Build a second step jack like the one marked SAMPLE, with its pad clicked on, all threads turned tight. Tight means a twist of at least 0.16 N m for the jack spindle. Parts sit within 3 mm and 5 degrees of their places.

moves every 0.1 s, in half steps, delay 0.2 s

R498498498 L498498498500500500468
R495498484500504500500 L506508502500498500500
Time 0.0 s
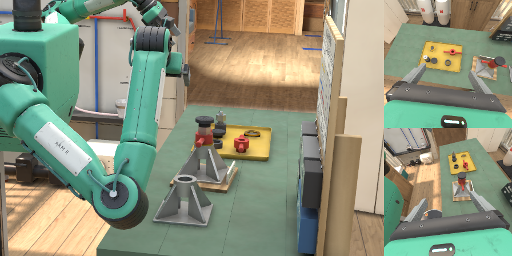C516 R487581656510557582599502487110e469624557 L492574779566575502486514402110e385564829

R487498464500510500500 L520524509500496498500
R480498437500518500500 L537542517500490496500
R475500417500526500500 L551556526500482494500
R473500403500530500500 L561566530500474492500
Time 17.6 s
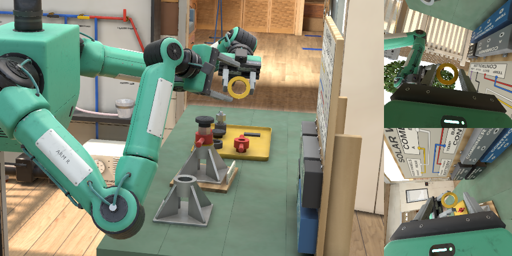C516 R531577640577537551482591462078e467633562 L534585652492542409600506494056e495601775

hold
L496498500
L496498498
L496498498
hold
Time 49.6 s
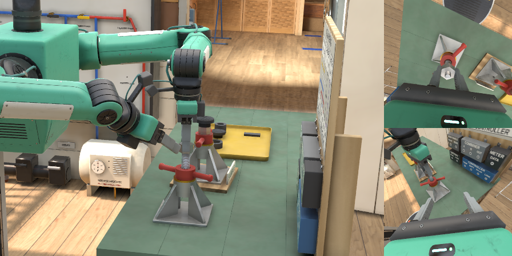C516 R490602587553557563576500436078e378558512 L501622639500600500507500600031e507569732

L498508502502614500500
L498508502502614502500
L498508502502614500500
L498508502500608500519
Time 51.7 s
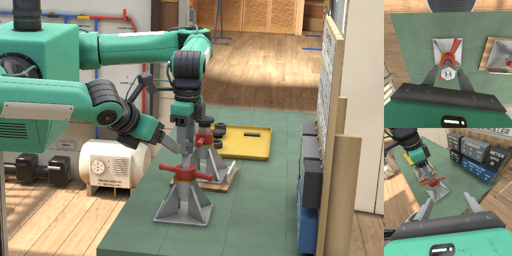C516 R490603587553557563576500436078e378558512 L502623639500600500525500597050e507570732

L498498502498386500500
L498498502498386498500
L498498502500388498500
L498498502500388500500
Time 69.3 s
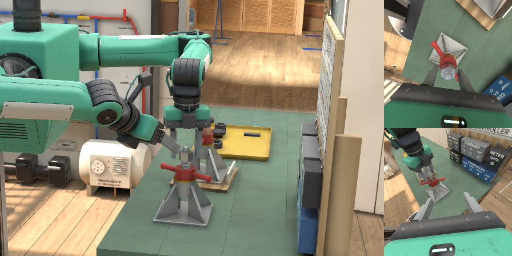C516 R490602587553557563576500436078e378558512 L502627639500600500599500517050e507573732

hold
L498498502500454500500e500494498
L498498502500410500500
L498498502500390498500
L498500502498388498500
L498498502498388500500e498488496
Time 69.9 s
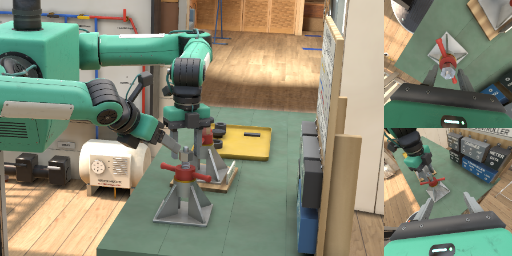C516 R490602587553557563576500436078e378557512 L502627639500600500588500547050e507572732

L496498502498390500500
L496498502500390500500
L498498502500388500500
L498500502498388498500
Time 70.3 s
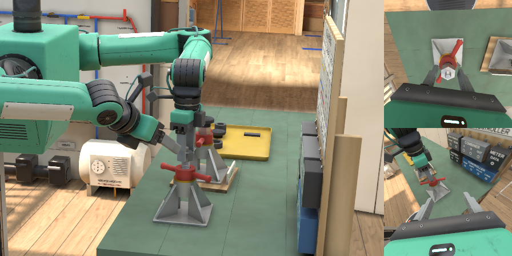C516 R490603587553557563577500436078e378559512 L501627639500600500527500596050e507570732

L498498502498388498500
L498498502500390500500
L498498502500390500500
L498498502498390498500
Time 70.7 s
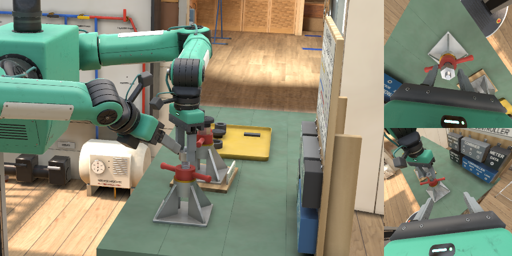C516 R490602587553557563576500436078e378558512 L501627639500600500448500585050e507569732

L498498502498388498500
L498498502498388498500
L498498502500390500500e498484496
L498498502500390500500
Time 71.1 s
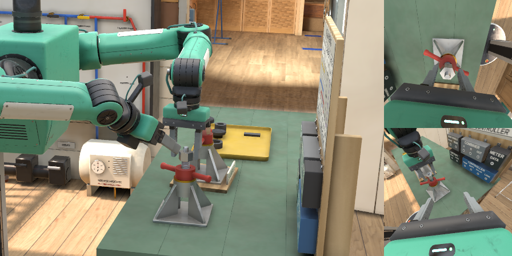C516 R490602587553557563576500436078e378558512 L501627639500600500402500521050e506567732

L500498502498388498500
L500498502498388498500
L498498504500388500500
L498498504500390500500
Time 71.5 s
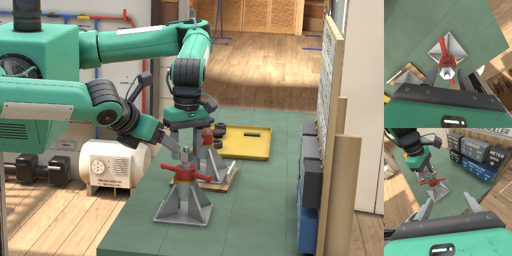C516 R490602587553557563576500436078e378558512 L501627639500600500418500443050e506564732

L498498502500390498500
L498498502498390498500e496480496
L498498502498390500500
L498498504498388500500
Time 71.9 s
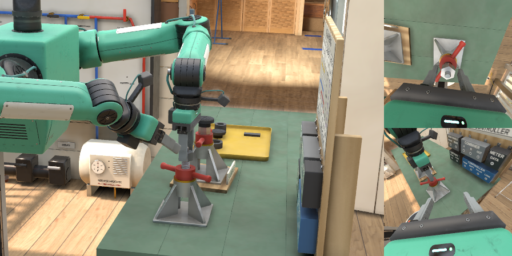C516 R490602587553557563576500436078e378558512 L502627639500600500485500401050e506561731

L498498504500396500468
L498498504500428500500
L498498502500472500500
L498500502500534500500
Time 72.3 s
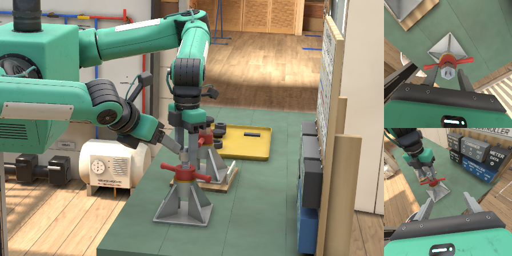C516 R490602587553557563576500436078e378558512 L501627639500600500560500420042e505557731

L498502502500584500500
L498504500500608500500
L498504500500614500500
L498506500500614500500
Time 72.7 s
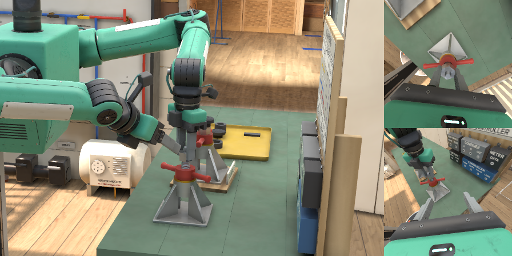C516 R490602587553557563576500436078e378558512 L501627639500600500547500412031e505558731

L498506500502614500500
L498506500502612500500
L498506500502614502500
L496506502500614502500e502514498
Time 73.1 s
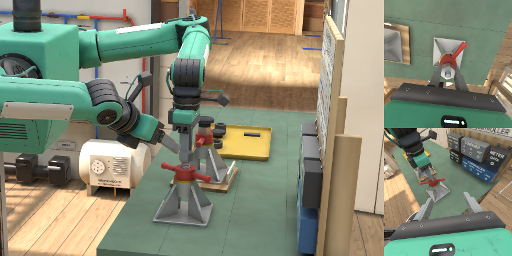C516 R490602587553557563576500436078e378558512 L502628639500600500468500405031e506562732

L496506502500614500500
L496506502500612500500
L496506502502614502500
L496506502502614502500
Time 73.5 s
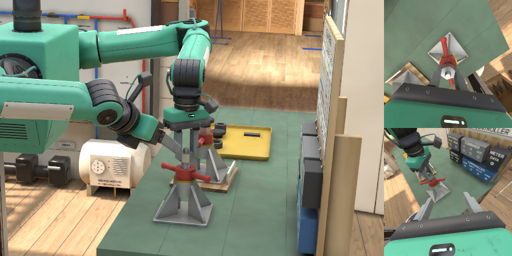C516 R490602587553557563576500436078e378558512 L502628639500600500409500459031e506565732

L496506502502614500500
L496506502502614500500
L496506502502614500500
L496506502502614502500
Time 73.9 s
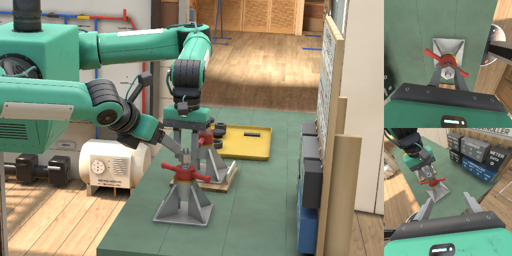C516 R490602587553557563576500436078e378558512 L502628639500600500408500539031e506568732

L496508502502614502500
L496508502500612500500
L496506504500612500500
L498506502502614500500
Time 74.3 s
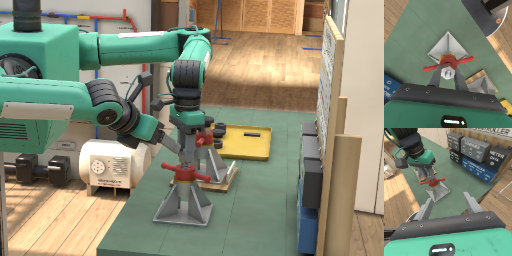C516 R490602587553557563576500436078e378558512 L502628639500600500466500594031e507570732

L498506502502614500500e500502494
L498506502502614500500
L498506504500614500500
L498506504502614500500
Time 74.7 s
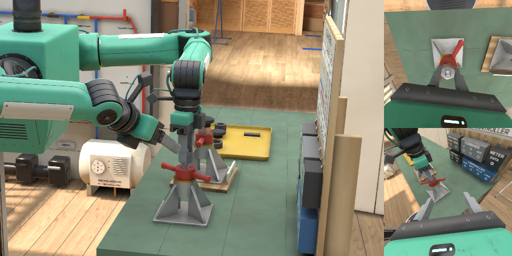C516 R490602587553557563576500436078e378558512 L502629639500600500546500589031e507571732

L498506504502606500519
L498502502500568500500
L498496502500526498500
hold
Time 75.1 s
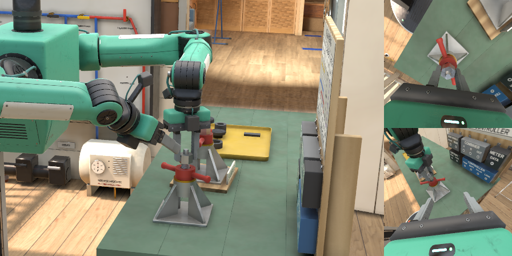C516 R490602587553557563576500436078e378558512 L502629639499600500596500529046e507573732

hold
hold
hold
L498498502500454500500
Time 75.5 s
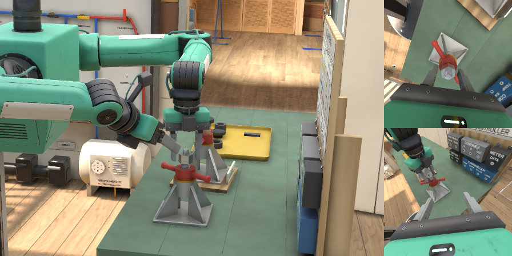C516 R490602587553557563576500436078e378558512 L501629639500600500598500517050e507573732

L498498502500408500500
L498498502498388500500
L498498502498386498500
L498498504500386498500
